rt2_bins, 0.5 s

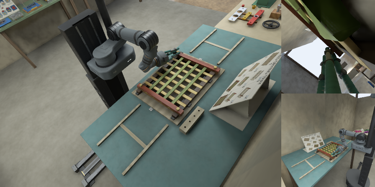R 296 443 60, 16 97 -19, -6 -18 -98, 21. Base. Camera 895 -349 869, -53 33 -78, 70 69 -18

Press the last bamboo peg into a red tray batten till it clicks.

0 131 119 167 114 131 128 115 128 128 128
